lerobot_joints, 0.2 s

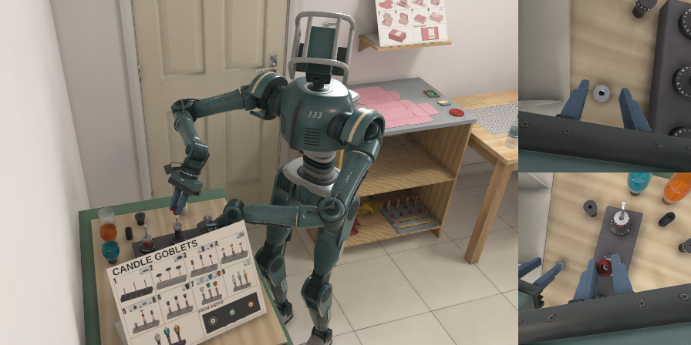R joints 78 39 -82 100 -126 78 62, 568 -157 1037, 50 -1 -87, 1 -100 1, 20. L joints 62 15 -76 74 -132 61 31, 594 -4 928, 44 -26 -86, -49 -87 2, 45. Torso joints 484. Base. Camera 1420 933 2115, -63 -54 -56, -67 75 3
{"right_j1.pos": 77.9, "right_j2.pos": 38.5, "right_j3.pos": -81.6, "right_j4.pos": 99.9, "right_j5.pos": -125.6, "right_j6.pos": 78.4, "right_j7.pos": 62.0, "right_grip.pos": 18, "left_j1.pos": 62.4, "left_j2.pos": 14.9, "left_j3.pos": -75.8, "left_j4.pos": 74.4, "left_j5.pos": -131.8, "left_j6.pos": 61.4, "left_j7.pos": 31.3, "left_grip.pos": 41, "t1.pos": 484.1, "forward.pos": 0.0, "left.pos": 0.0, "turn_left.pos": 0.0}

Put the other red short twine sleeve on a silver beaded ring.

{"right_j1.pos": 77.0, "right_j2.pos": 38.5, "right_j3.pos": -81.9, "right_j4.pos": 99.7, "right_j5.pos": -126.4, "right_j6.pos": 77.6, "right_j7.pos": 62.3, "right_grip.pos": 10, "left_j1.pos": 62.4, "left_j2.pos": 14.9, "left_j3.pos": -75.8, "left_j4.pos": 74.4, "left_j5.pos": -131.8, "left_j6.pos": 61.4, "left_j7.pos": 31.3, "left_grip.pos": 41, "t1.pos": 484.1, "forward.pos": 0.0, "left.pos": 0.1, "turn_left.pos": 0.0}
